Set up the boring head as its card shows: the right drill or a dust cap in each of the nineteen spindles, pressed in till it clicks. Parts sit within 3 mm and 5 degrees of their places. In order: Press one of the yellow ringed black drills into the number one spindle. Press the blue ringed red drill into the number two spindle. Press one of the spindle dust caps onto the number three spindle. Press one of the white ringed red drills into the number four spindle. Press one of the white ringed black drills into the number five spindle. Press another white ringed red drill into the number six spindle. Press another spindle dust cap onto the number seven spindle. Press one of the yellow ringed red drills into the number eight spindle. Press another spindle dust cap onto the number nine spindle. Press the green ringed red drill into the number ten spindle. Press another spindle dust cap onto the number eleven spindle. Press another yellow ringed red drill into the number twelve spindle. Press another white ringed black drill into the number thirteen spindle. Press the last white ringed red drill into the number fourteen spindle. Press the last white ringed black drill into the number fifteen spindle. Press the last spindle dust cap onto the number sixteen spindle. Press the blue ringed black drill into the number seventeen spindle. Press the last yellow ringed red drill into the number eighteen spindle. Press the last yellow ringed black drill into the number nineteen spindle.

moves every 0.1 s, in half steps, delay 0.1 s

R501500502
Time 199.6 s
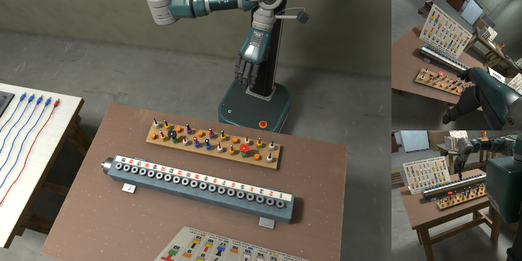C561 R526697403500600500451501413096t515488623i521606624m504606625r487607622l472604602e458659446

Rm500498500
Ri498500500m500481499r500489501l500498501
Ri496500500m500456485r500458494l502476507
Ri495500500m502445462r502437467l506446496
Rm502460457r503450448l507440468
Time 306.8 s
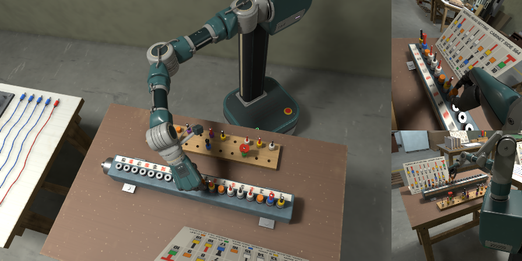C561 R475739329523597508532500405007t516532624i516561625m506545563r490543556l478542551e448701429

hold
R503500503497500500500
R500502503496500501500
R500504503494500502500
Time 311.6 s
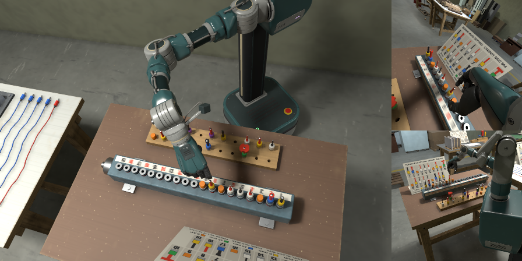C561 R485723338520598503532496405027t515518624i515576626m506543574r490541564l478539558e444700436

R571542563501500504500l501500501
R570544561e487502530
R570544561501500502500r500499501e490504525
R568544560501500502500
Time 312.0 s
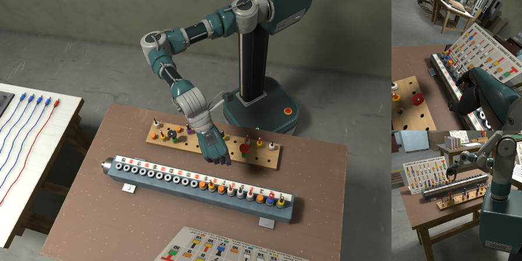C561 R498732349518598504532498405027t515518624i515576626m506543574r490541565l479539559e442700442

R564548558503500503500
R549546544
R533538529
R516522515
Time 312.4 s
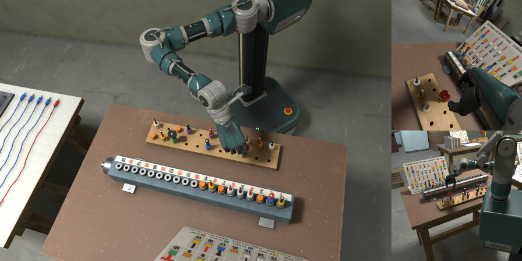C561 R510742361516599505532499405027t515518624i515576626m506543574r490540566l479539559e441699445

hold
hold
R503510503500498500500
R504522502
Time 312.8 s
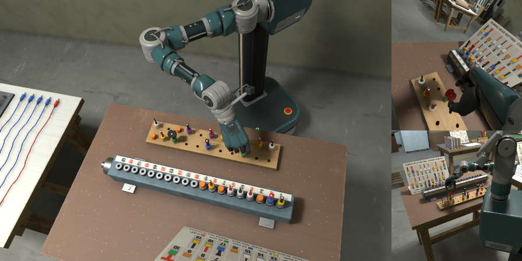C561 R512745363516599505532500405027t515518624i515576626m506543574r490540566l479539559e441699445

R504526502
R503522503
R501512504
hold
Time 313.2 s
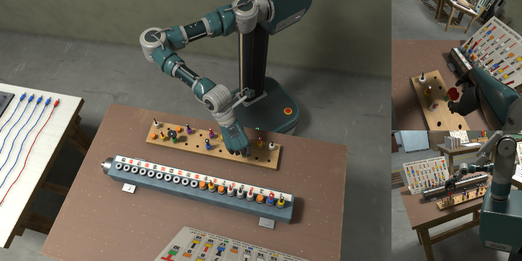C561 R513750363516598505533500405027t515518624i515576626m506543574r490540566l479539559e441699445

hold
hold
R501500502t500504500i500494500
R503502500
Rt500504501i500494500
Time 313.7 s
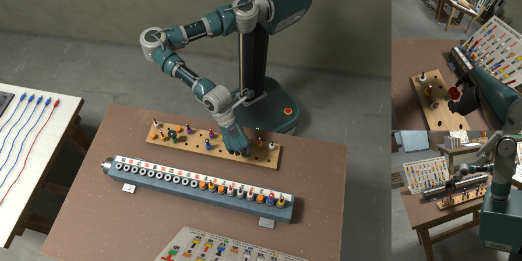C561 R513750363516599505533500405023t515520624i515573626m506543574r490540566l479539559e441699445

R501500502t500504501i500494500
R500500503t500504500i500494500
Rt500505499i501494499
Rt501516496i503484495m500500498r500501498l500500498
Rt502526492i504475491m500500497r500500497
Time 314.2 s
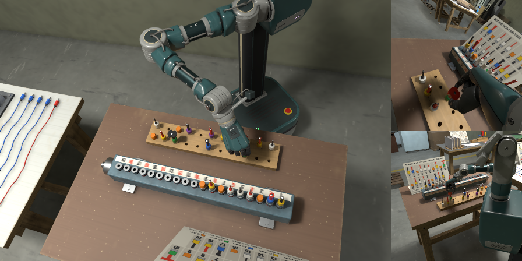C561 R513751363516598505533500405019t515522625i515569626m506543574r490540566l479539559e441699445

R501494502t502529490i504473489m500500497r500500497l501500497
R501484502t503530490i504472489m500500497r500500497
R501464502t503529490m500500497r500500497l501501498
R498444501m500500497r500500497l500500498
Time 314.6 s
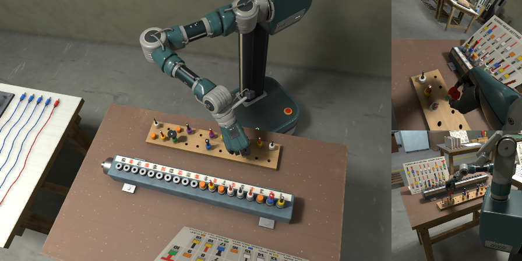C561 R513750363516599506533500405016t515524624i516567625m507543570r490540563l479539556e441699445

R484424490m500500497r500500497l500500498
R463416476
R443432462502500499500t506528491i501471489m500500497r500501497l500501498e501510492
R428452451
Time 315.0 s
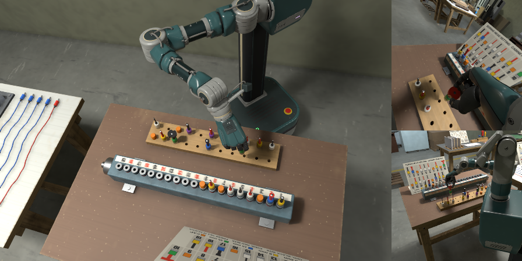C561 R509736360516599505533500405016t513525624i519567626m507544566r490540559l479540554e441699444

R419466446
R416476446t504529490i505472489m500501498r500501499l500501499
R416480446
R417480445
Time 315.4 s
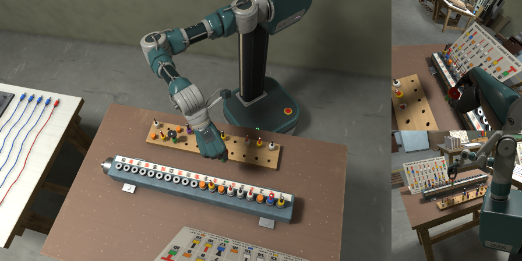C561 R492728348517598506533500405016t516524624i515567625m507544564r490541557l478541552e442700441

R416482446r499501499l500500499
R420486448
R435496459
R454504471
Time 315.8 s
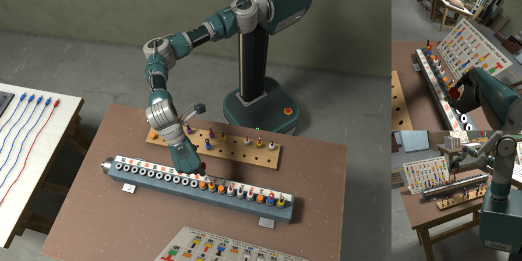C561 R474725335517598506533500405017t516524624i515567625m507545563r490542556l478541551e446700433

R475504487
hold
hold
hold
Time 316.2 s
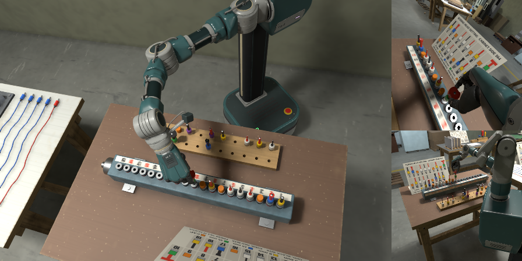C561 R467726331517598506533500405017t516524624i515567625m507545563r490542556l478541551e448700430

R501498502
R501500502t502529490r500501500
R501504502
R500506503
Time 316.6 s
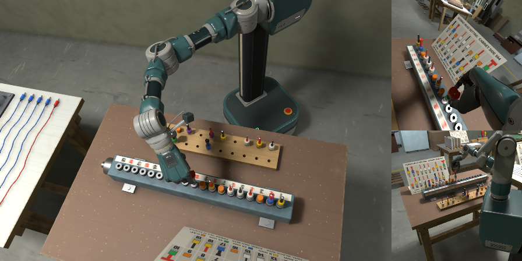C561 R468726331517598506533500405017t516524624i515567625m507545563r490543556l478541551e448700430

R500508503
R503508503
R503510503
R501510504
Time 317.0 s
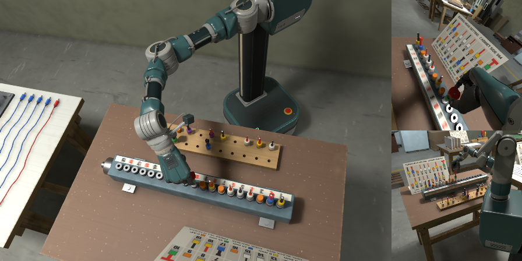C561 R468728331517598506533500405017t516524624i515567625m507545563r490543556l478541551e448700430

R500508503
R500508503500500500500
R501508504
R501508504
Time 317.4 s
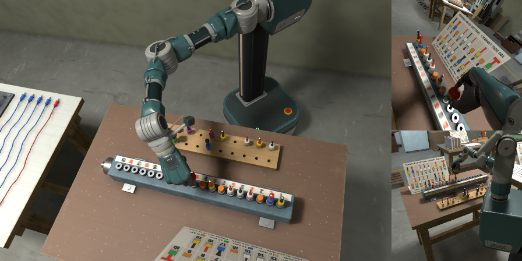C561 R467731331517598506533500405017t516524624i515567625m507545563r490543556l478541551e447700430

R500512503
R500498503
hold
hold
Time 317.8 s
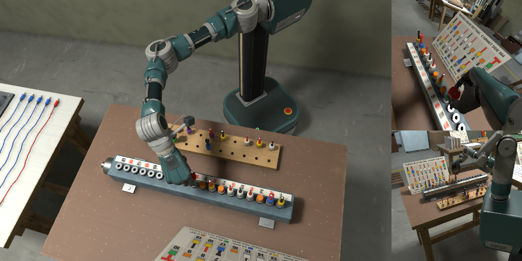C561 R468731331517598506533500405017t516524624i515567625m507545563r490543556l478541551e447700431

R503498503
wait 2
R500500503
R500504503
R500508503
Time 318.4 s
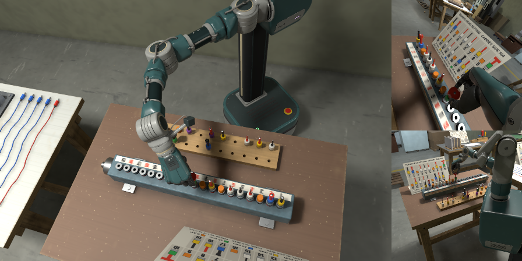C561 R468731331517598506533500405017t516524624i515567625m507545563r490543556l478541551e447700430

R501514502
R501518502
R500522503
R500526503
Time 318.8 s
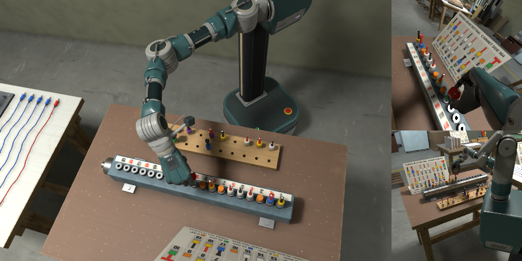C561 R468731331517598505532499405017t516524624i515567625m507545563r490543556l478541551e447700431

R502500499500500500500t501529490
R500496500501500502500
hold
hold
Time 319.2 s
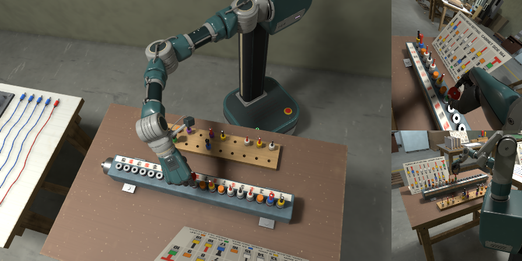C561 R468731331517598505533499405017t517523624i515566625m507545563r490543556l478541551e447700431

hold
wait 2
R500494503501500502500
R500490503
R500488503500500500500
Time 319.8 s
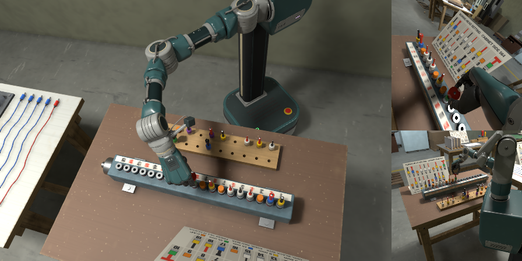C561 R468731331517598506532500405017t517523624i515566625m507545563r490543556l478541551e447700431

hold
hold
R500492503t500516496i502486496
Rt500499500i500499500
Ri500501500
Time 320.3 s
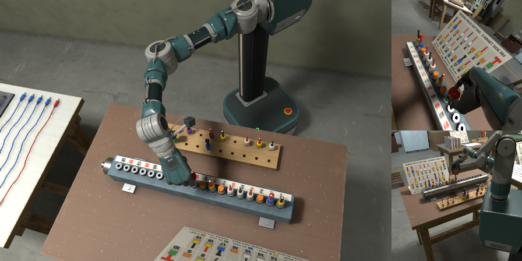C561 R468731331516598506532500405018t517523625i515567625m507545563r490543556l478541551e447700431

Rt500499500i500501500
R503496503t500499500i500502500
R501492504t500498500i500502500
R498472507t499495500i500506500m500499504r500498503l500499503
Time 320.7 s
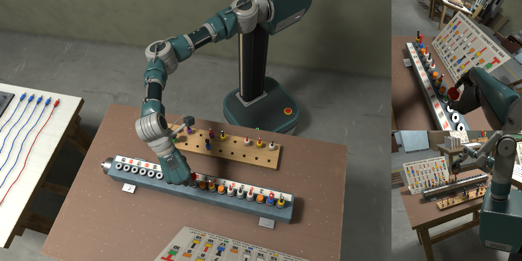C561 R467730331517598506532500405022t517521625i515569625m507545563r490543556l478541551e447700430

R492454518t499496500m500498507r500497504
R473464545500502500500t499498500m500498507r500497504l501498506
R450488573500504500500t499501500m500500506r500499505
R439510588500506500500m500501504r500500504l500500503
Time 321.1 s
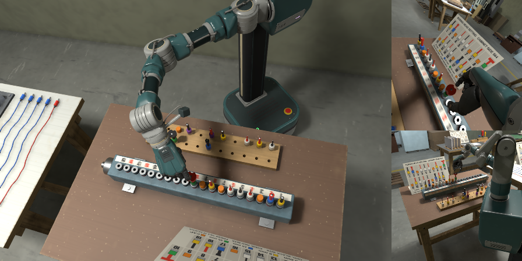C561 R463724337516598506532500405027t516517625i515575625m507542570r490540561l478539556e446700433

R439522588500508500500m500501503r500501503l500500502
R442528585500508500500r500500502e474502589
R442530585500508500500r500500502l501500501
R442530585499508498500l501500501
